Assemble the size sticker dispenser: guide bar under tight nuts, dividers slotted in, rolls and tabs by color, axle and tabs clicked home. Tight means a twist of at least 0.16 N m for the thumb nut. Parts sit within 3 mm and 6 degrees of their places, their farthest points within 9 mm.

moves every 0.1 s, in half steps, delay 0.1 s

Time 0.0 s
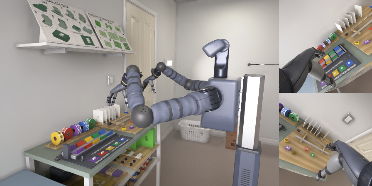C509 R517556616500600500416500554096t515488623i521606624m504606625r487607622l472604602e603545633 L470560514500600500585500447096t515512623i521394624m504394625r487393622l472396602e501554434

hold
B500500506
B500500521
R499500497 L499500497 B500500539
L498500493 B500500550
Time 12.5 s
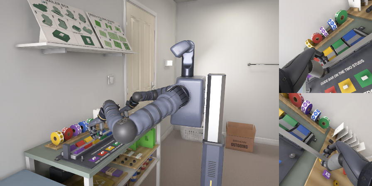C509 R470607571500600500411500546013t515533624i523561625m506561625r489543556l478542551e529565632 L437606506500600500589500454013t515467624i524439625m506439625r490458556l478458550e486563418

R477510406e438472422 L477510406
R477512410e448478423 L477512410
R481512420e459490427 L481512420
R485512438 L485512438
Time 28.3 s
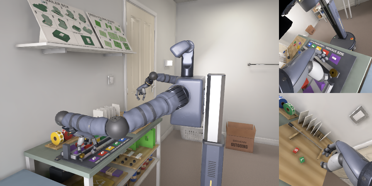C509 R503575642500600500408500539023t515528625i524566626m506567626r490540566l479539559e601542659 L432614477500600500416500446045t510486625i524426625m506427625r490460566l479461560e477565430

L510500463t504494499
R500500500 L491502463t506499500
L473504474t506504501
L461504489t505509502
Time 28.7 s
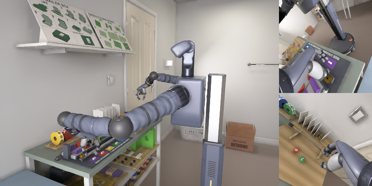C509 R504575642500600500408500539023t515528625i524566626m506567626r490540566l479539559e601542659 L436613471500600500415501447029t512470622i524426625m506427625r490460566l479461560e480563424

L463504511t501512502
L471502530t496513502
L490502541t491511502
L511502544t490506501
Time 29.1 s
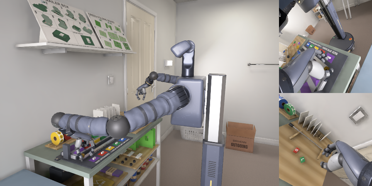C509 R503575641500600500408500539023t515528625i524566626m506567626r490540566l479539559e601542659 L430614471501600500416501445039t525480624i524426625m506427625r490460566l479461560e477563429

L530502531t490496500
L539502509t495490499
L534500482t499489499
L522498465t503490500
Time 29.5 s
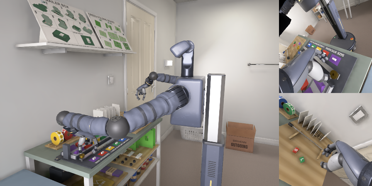C509 R503575642500600500408500539023t515528625i524566626m506567626r490540566l479539559e601542659 L433614477500600500416500446046t509488624i524426625m506427625r490460566l479461560e478564428

L501500460t508494501
R497500497 L481504462t509500501
L467504478t507506501
R498500499 L460504501t504510501
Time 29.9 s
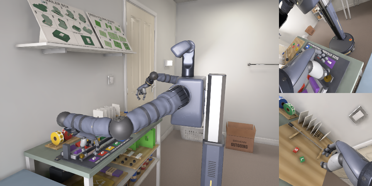C509 R504575642500600500408500539023t515528625i524566626m506567626r490540566l479539559e601542659 L435613470500600500416500446029t514470623i524426625m506427625r490460566l479461560e480563425

R499500502 L466502525t500510501
L483500539t495509501
L504500544t492505501
R501502503 L521502539t491497500e503500497
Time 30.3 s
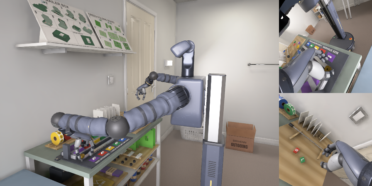C509 R503575641500600500408500539023t515528625i524566626m506567626r490540566l479539559e601542659 L429614472501600500416501445045t523486625i524426625m506427625r490460566l479461560e476564430

L536502518t494491499
L540500494t498488499
L530500472t502489499
L513500462t506492500
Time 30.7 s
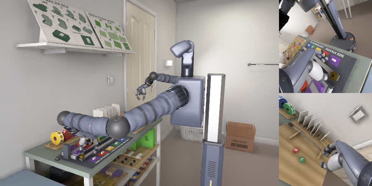C509 R504575642500600500408500539023t515528625i524566626m506567626r490540566l479539559e601542659 L434614477500600500415500447042t508483624i524426625m506427625r490460566l479461560e478564428

R499498497 L489502463t507498501
L474502470t506502501
L478504484t503506501
L489502496t500508501
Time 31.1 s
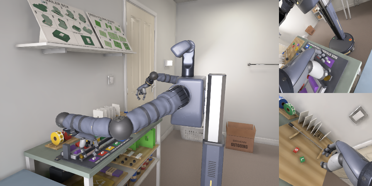C509 R504575641500600500408500539023t515528625i524566626m506567626r490540566l479539559e601542659 L434614469501600500416501446030t517471623i524426625m506427625r490460566l479461560e480563425

Lt499508501
R500500500 Lt498507501
Lt497506501
L497500503
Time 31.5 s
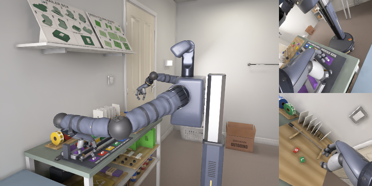C509 R504575641500600500408500539023t515528625i524566626m506567626r490540566l479539559e601542659 L433614469501600500416501446038t518479624i524426625m506427625r490460566l479461560e479563426

L484500509t497503500
L473500516t497502500
L478500528t495501499
L491500539t493500499
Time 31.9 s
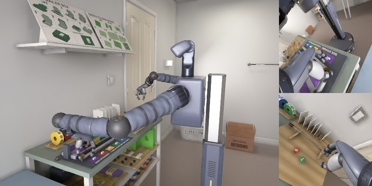C509 R504575641500600500408500539023t515528625i524566626m506567626r490540566l479539559e601542659 L431614469501600500416501446041t519482625i524426625m506427625r490460566l479461560e477564429

L511500537t492497499
L528500530t492492499
L537500508t496489499
L535498489t500491500
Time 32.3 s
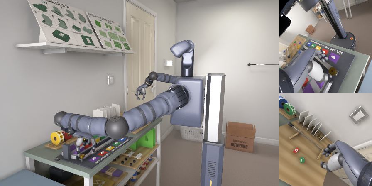C509 R503575642500600500408500539023t515528625i524566626m506567626r490540566l479539559e601542659 L431614477501600500416501446045t511486624i524426625m506427625r490460566l479461560e476565430

L522500472t502494500
L506500464t504497500
L488502466t505500500
L473500472t505505501
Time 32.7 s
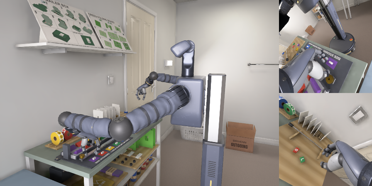C509 R504575641500600500408500539023t515528625i524566626m506567626r490540566l479539559e601542659 L436614473500600500416501446031t510472623i524426625m506427625r490460566l479461560e480564425

L468490483t503508502
L467482491500492500500t501513503
L464484501500456500500t498513502e500484494
L465490503500416500500t497510501
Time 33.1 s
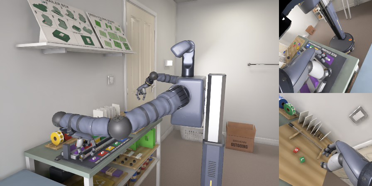C509 R504575641500600500408500539023t515528625i524566626m506567626r490540566l479539559e601542659 L431612468501600500417501444033t518475624i524426625m506427625r490460566l479461560e479563427

L479492499499396502500t498501500
L494496498499390502500
L501498498502390501500t500497499
L502498501502392501500
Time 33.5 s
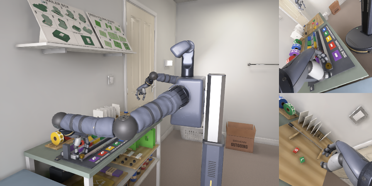C509 R503575641500600500408500539023t515528625i524566626m506567626r490540566l479539559e601542659 L426611469500600499472499404040t515482625i524426625m506427625r490460566l479461560e487560416

L501498503501402503500
L501498503501414503500
L502500501502420501500
L502500501502424501500
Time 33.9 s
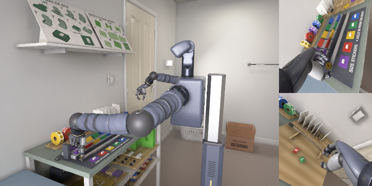C509 R503575641500600500408500539023t515528625i524566626m506567626r490540566l479539559e601542659 L426610469500600500542500409039t515480624i524426625m506427625r490460566l479461560e500551404

L502500501500428500500
L501500503500430500500
L501500503500428500500
L499500502500426500500
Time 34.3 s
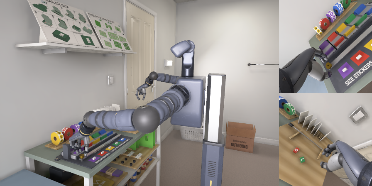C509 R503575641500600500408500539023t515528625i524566626m506567626r490540566l479539559e601542659 L427610469500600500583500444039t515480624i524426625m506427625r490460566l479461560e504547401

L497498501501436503500
L498498499501464503500
L498500499500488500500
hold
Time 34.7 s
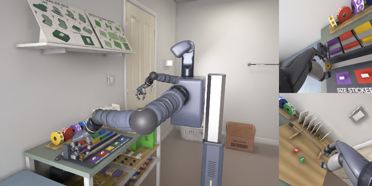C509 R503575641500600500408500539023t515528625i524566626m506567626r490540566l479539559e601542659 L427610469499600500599501483039t515480624i524426625m506427625r490460566l479461560e502549402

L500500500
L500502500t500496500i500505500m500504500
L500512500
L500520500i500505500m500504500
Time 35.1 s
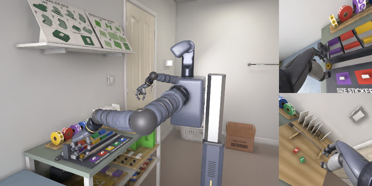C509 R503575641500600500408500539023t515528625i524566626m506567626r490540566l479539559e601542659 L426610469499600500599501484037t515479624i524427625m506428625r490460566l479461560e502550403

L501518498t500497500i500505500m500504500
L501510498t500497500i500505500m500504500
L500504500t500497500i500505500m500504500
L500502500t499496500i500506500m500504500
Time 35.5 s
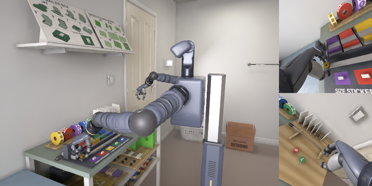C509 R503575641500600500408500539023t515528625i524566626m506567626r490540566l479539559e601542659 L426614469500600500599500484026t516475624i524434626m506433625r490460566l479461560e501550403

Lt499496500i500501500m500504500
L503500499500510500500t500496500m500499500
L503502499500538500500t500496500
L503502499500562500500t501493498i499507498m500505498r500500499l500500499
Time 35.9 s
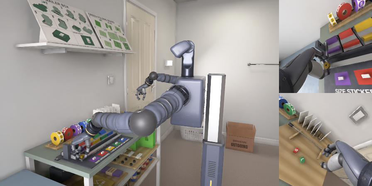C509 R503575642500600500408500539023t515528625i524566626m506567626r490540566l479539559e601542659 L426614469499600500598501481020t515471624i524436626m506435625r490460566l479461560e502550403

L501500498500570500500t501484495i498513496m500512496r500500497l500500498
L499500497500570500500t502476490i497518494m499516494l501500497
L498498499500570500500t500477491r500500497
L500498500500562500500t498477491m500512495r500500497l501500497
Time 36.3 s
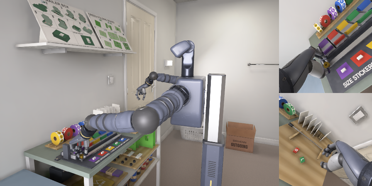C509 R503575641500600500408500539023t515528625i524566626m506567626r490540566l479539559e601542659 L426614469500600500578500438016t519468624i524437626m506438625r490460564l479461558e503548402

L500498500502538501500t496476490r500500497
Lt495476490r500500497l500500498
Lr500500497l500500498
hold
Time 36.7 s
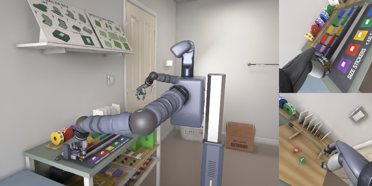C509 R503575641500600500408500539023t515528625i524566626m506567626r490540566l479539559e601542659 L426614469499600501557501418015t520468624i524438626m506439625r490460560l479461555e502550403

L503498499500508500500t494476490r500499498l500499498
L501498498500538500500
L500498500498566499500e470522521
L500498500500564500500t493477490r499499499l500499499
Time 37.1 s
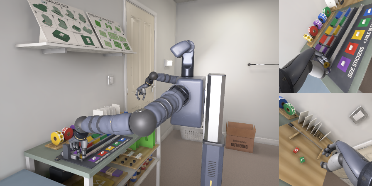C509 R503575641500600500408500539023t515528625i524566626m506567626r490540566l479539559e601542659 L426614469500600501548501412015t520468624i524437626m506438625r491460558l479460553e501551404

L500498500502536501500
L503498499500512500500t491476490i498516494m500510495r499499499l500499499
hold
hold
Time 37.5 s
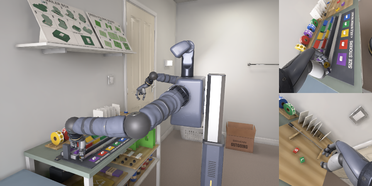C509 R503575641500600500408500539023t515528625i524566626m506567626r490540566l479539559e601542659 L426614469500600501521501402016t520469624i524437626m506439625r490459557l478459552e496554407

L501498498500546500500t490476490r500498499l500499499
L501498498500584500500
L502498501500566500500
Lm500508496
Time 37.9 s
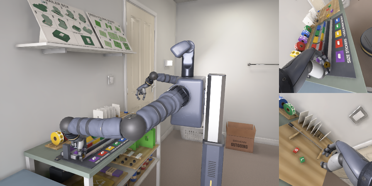C509 R503575641500600500408500539023t515528625i524566626m506567626r490540566l479539559e601542659 L426614469500600501492501400015t516468623i525437626m506440624r490457556l478458551e491558412

hold
hold
L504498499498546499500
L504498499498584499500
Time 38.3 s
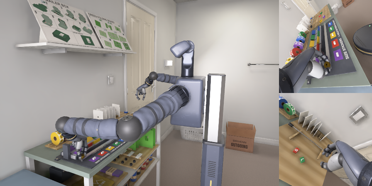C509 R503575641500600500408500539023t515528625i524566626m506567626r490540566l479539559e601542659 L425614469499600501481501402015t516468623i525437626m506440624r490457556l478458551e489560414

L504498499499566497500
hold
Lt490477491i496518494m500505498
L508498496500502500500
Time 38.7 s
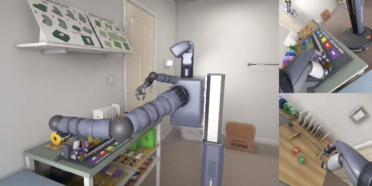C509 R503575642500600500408500539023t515528625i524566626m506567626r490540566l479539559e601542659 L425614469500600501445501417014t518468623i525436626m506442623r490457556l478458551e481563423

L505498497500510500500
L505498497498548499500
L504498499498580499500e457496559
L505498497498562499500t491475490i497522492m501507497
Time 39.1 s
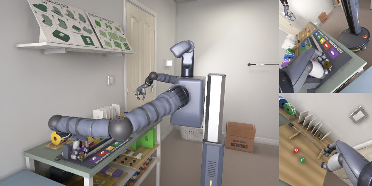C509 R503575641500600500408500539023t515528625i524566626m506567626r490540566l479539559e601542659 L425614469500600501440501420014t518468624i524436626m505441624r490457556l478458551e479563426

L506498494498526499500t499477491i497523492m501503499
Lt512482493i498520493m500506497
Lt513486495m500508496
Li497517494m499508496
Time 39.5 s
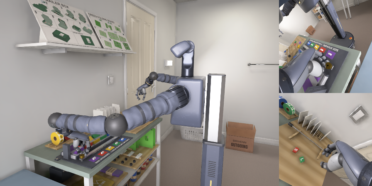C509 R504575642500600500408500539023t515528625i524566626m506567626r490540566l479539559e601542659 L426614471500600502415501447000t505451617i524441626m506446623r490457556l478458551e475563432

Lm499509496
hold
Lt510498500i498511496m500504497r500501502l500501501
Lt507515505i500497499m500492500r500501504l501502505
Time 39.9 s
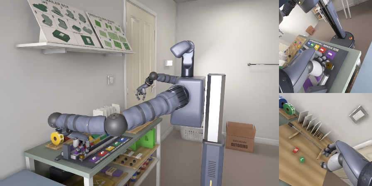C509 R504575642500600500408500539023t515528625i524566626m506567626r490540566l479539559e601542659 L426614471501600502415501447000t506451618i524440626m506444624r490457556l478458551e475563432

Lt508527507i501487500m500484501r500503507l501502508
Lt509529506i500487499m500485501r500502507l501502506
Lt511533506r500501505l500501504
Lt511531504
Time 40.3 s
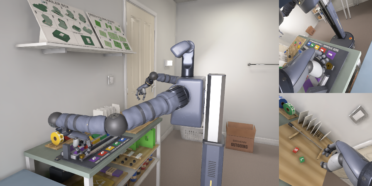C509 R504575642500600500408500539023t515528625i524566626m506567626r490540566l479539559e601542659 L426613471500600502415501447016t505460620i524430626m506430625r490460563l479461558e475563432

Lt509515501i500499500r500500502
Lt501498500
R503500505 L501498504t498492500
R503500503 L501498504t497492500i500501500
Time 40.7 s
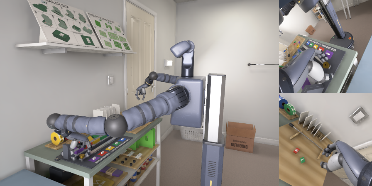C509 R503575641500600500408500539023t515528625i524566626m506567626r490540566l479539559e601542659 L426614468501600501416501446047t518488624i524426625m506427625r490460566l478461559e475563432

L500498500
L499496497
L501490498t500499500
R500500500 L503482499
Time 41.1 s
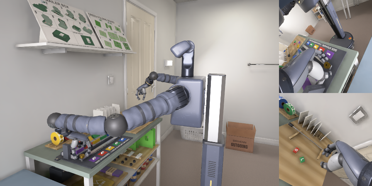C509 R504575641500600500408500539023t515528625i524566626m506567626r490540566l479539559e601542659 L426614469501600500416501446039t515481624i524427625m506427625r490460566l478461559e475563432

L500474500
L500472500
L500480500
L500490500
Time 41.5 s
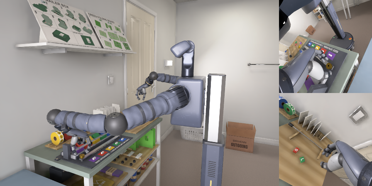C509 R504575642500600500408500539023t515528625i524566626m506567626r490540566l479539559e601542659 L426609469500600500416501446038t515480624i524427625m506427625r490460566l478461559e475561431

hold
hold
hold
R494506506500510500500t500495500i500505500m500504500 L501488503500494500500
R487514515500522500500 L503478503500486500500
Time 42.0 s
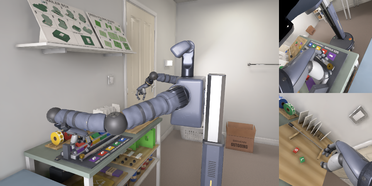C509 R504575642500600500408500539023t515528625i524566626m506567626r490540566l479539559e601542659 L426608469501600500416501446038t515480624i524427625m506427625r490460566l478461559e475561431

R477526524500534500500 L506474508500472500500
R469534530500546500500 L510476514500458500500
R465540535500554500500 L511476516500448500500
R465540537502556501500 L511474516500446500500
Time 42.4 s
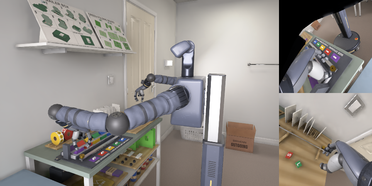C509 R499580646500600499420500560033t514523625i524571626m506571626r490540566l479539559e594544660 L427603471500600500428500431038t515480624i524427625m506427625r490460566l478461559e478560427

R464542539503556499500e429506499 L513472519502446501500
R464542539500556500500e428508495 L513472519502444501500e537478453
R462540538502558501500 L513472519500444500500
R464542539502558501500 L513472517500446500500
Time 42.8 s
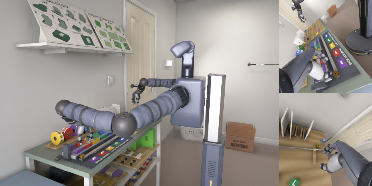C509 R491589654500600499451501587033t514523625i524571626m506571626r490540566l479539559e580546660 L430597475500600500462500408038t515480624i524427625m506427625r490460566l478461559e485557417

R464540539500556500500 L513474519502446501500
R464540539500556500500 L511474518502444501500
R462540538502556501500 L511472516500444500500
R462542538502556501500 L513472517501444498500
